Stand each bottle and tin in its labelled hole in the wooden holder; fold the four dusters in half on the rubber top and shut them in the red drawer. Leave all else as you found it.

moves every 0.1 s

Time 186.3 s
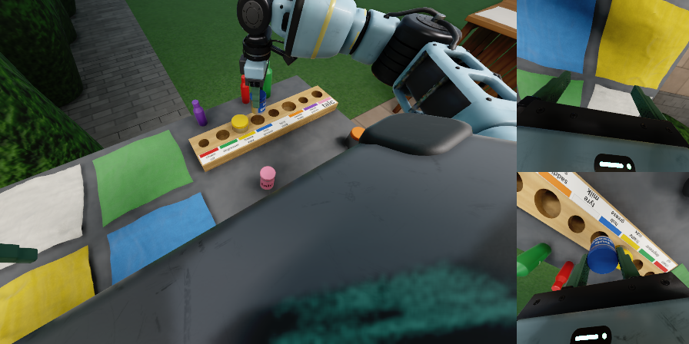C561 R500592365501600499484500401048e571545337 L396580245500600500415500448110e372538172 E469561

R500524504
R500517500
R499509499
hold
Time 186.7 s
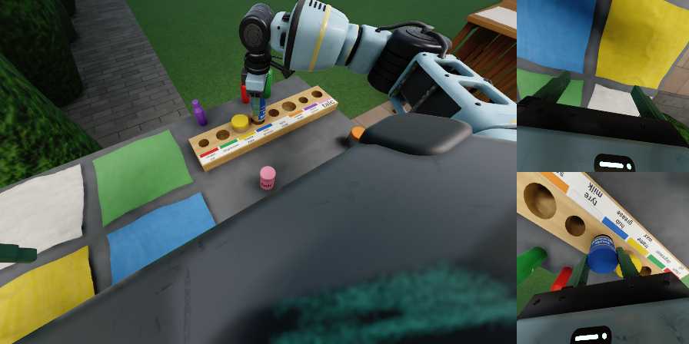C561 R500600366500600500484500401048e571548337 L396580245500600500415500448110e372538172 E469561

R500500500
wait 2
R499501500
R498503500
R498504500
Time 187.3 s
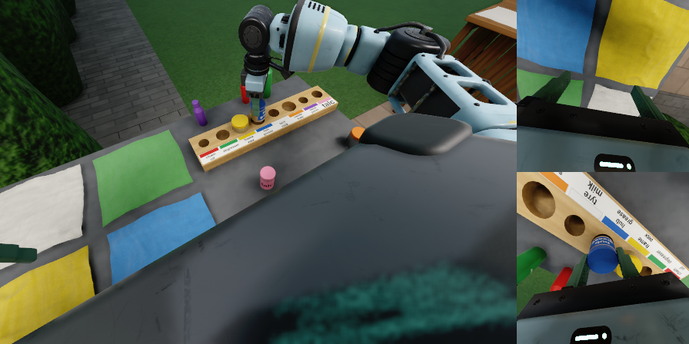C561 R500601366500600500484500401048e571549337 L396580245500600500415500448110e372538172 E469561

R499504500
R500504500
R500505500
R500506500
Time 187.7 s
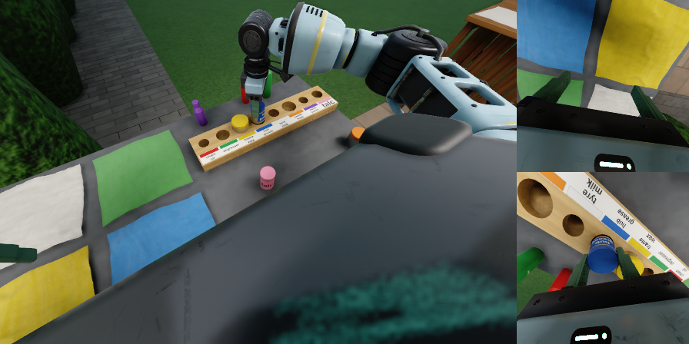C561 R499603366500600500484500401048e571550337 L396580245500600500415500448110e372538172 E469561

R500505499
R500505499
R500505500
R500505500
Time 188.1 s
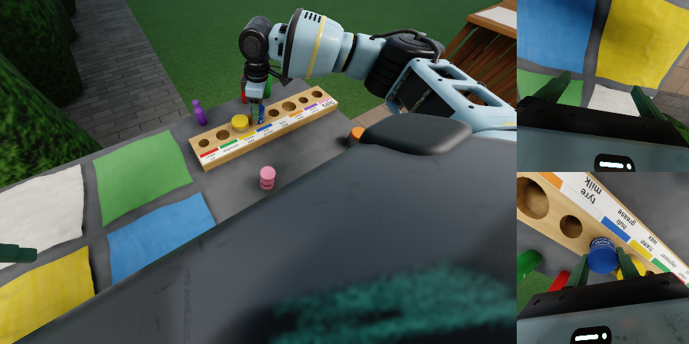C561 R499605366500600500484500401048e571551336 L396580245500600500415500448110e372538172 E469561

R500505500
R500506500
R500506500
R500505500
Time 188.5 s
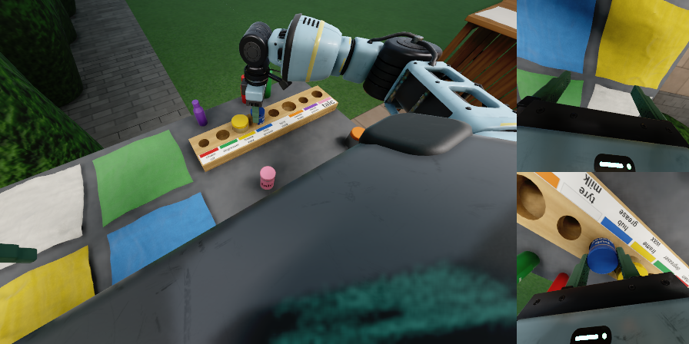C561 R499608366500600500484500401048e571552336 L396580245500600500415500448110e372538172 E469561

R500505500
R500505500
R500505500
R500500500
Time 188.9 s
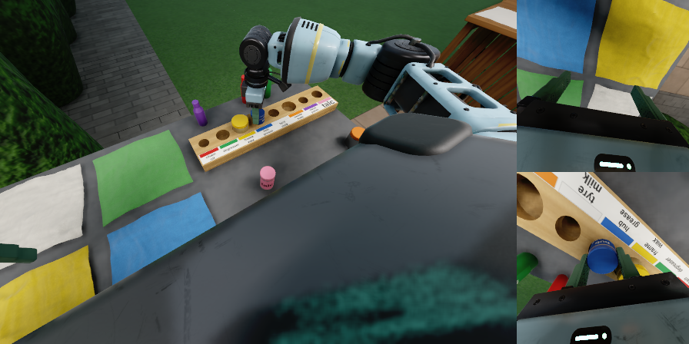C561 R499610366500600500484500401048e570553336 L396580245500600500415500448110e372538173 E469561

hold
hold
hold
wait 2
R500500500500500500512
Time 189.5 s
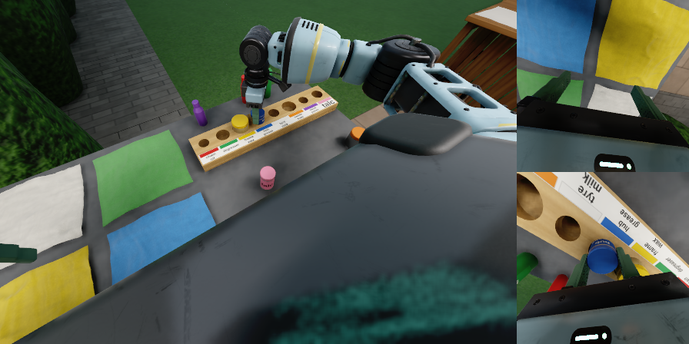C561 R499610366500600500484500401048e571553336 L396580245500600500415500448110e372538172 E469561

hold
hold
hold
R500497500
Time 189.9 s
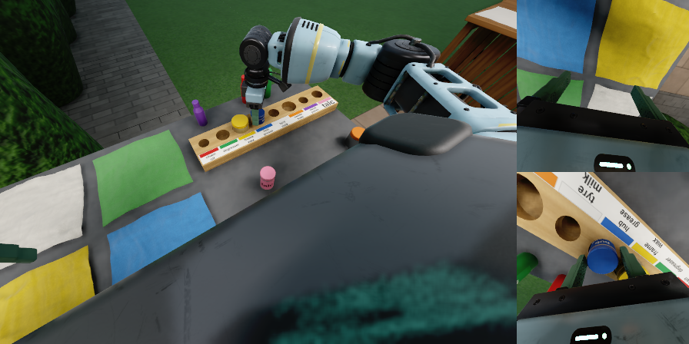C561 R499610366500600500484500401060e570553336 L396580245500600500415500448110e372538172 E469561

R500489500
R500479499
R500470498
R502469490500503500503
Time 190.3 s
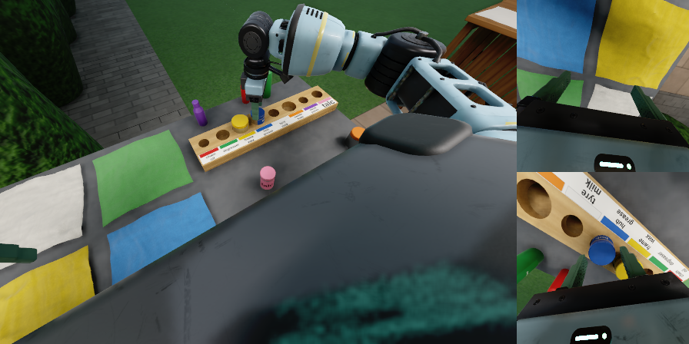C561 R499603365500600500484500401060e571549337 L396580245500600500415500448110e372538172 E469561

R503476473500509500500
R505487460500513500500
R506494453500515500500e517499497
R506498451499516500504e515500497
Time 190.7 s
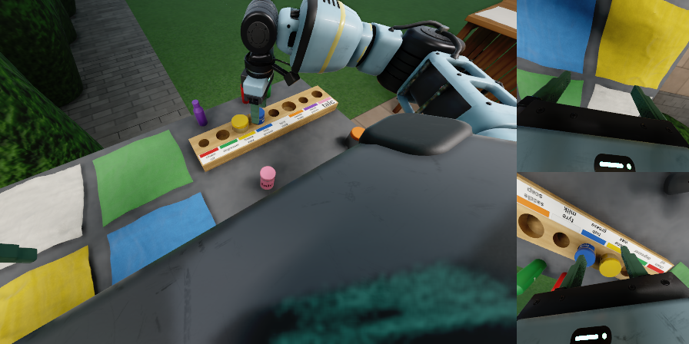C561 R501594350500600501467501406063e577548336 L396580245500600500415500448110e372538172 E469561

R506500451499516500500e510500498
R506500452499516500500
R506499451499516500500
R506499451499516500504
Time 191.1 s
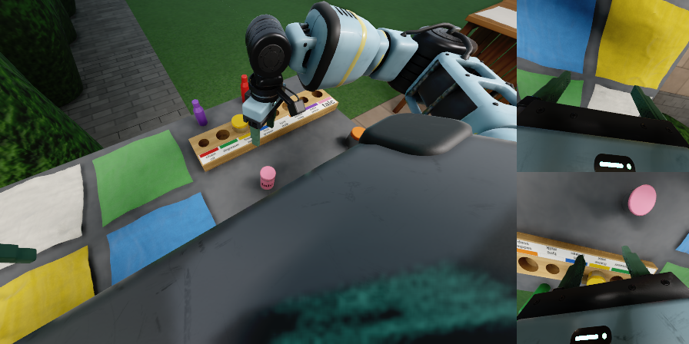C561 R504593329500600501445501416067e581548335 L396579245500600500415500448110e372538172 E469561

R506500452499516500500
R505500455499515500500
R504503461499513500500
R503507472499509499500e494502502
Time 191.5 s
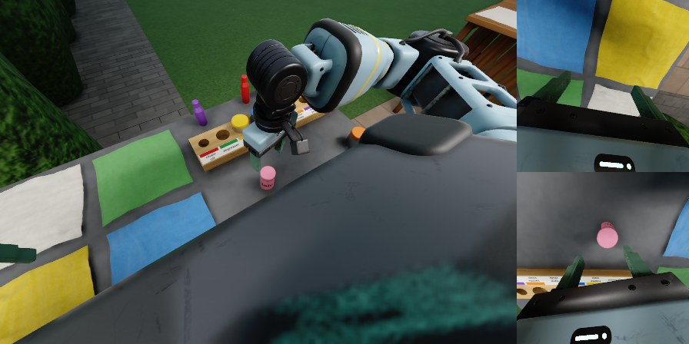C561 R506593311499600501429500429071e578550335 L396579245500600500415500448110e372538172 E469561

R502512486499505499500
R500512496
R500507499
hold
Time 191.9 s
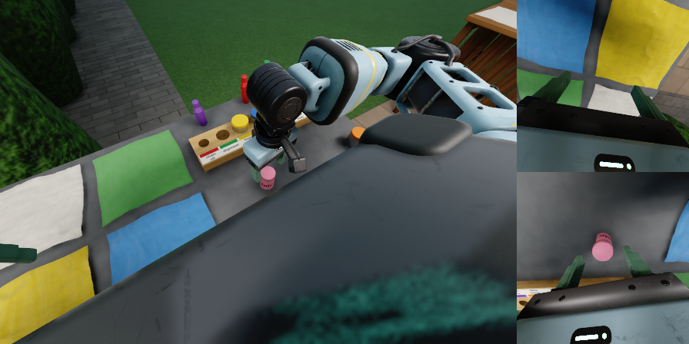C561 R507598305500600500425500434071e577551335 L396579245500600500415500448110e372538172 E469561

hold
R500504501
R500510501
R500516501
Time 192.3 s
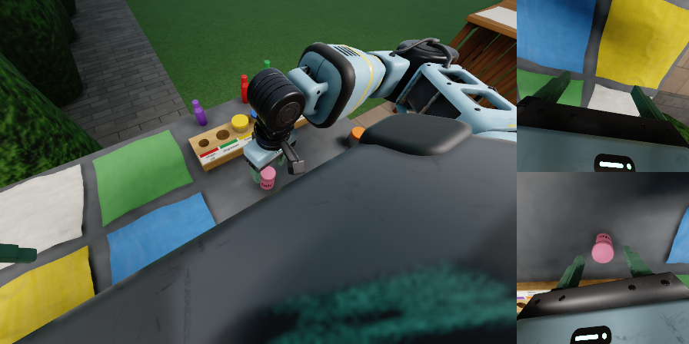C561 R507601306500600500425500434071e578552335 L396579245500600500415500448110e372538172 E469561

R499520501500500501500
R499521500
R500519500
R500514500
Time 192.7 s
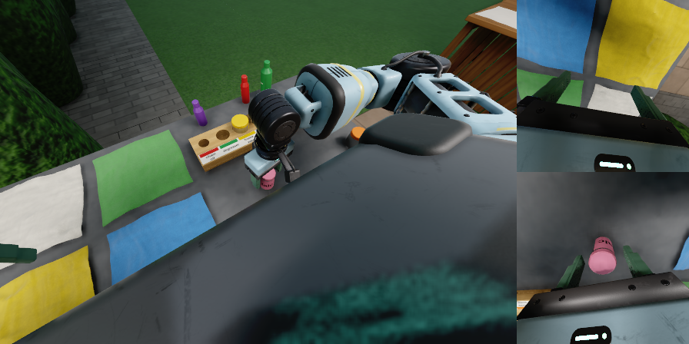C561 R506610306500600500425500434071e579557334 L396579245500600500415500448110e372538172 E469561

R500510500
R500505500
hold
hold
R500500500500500500493
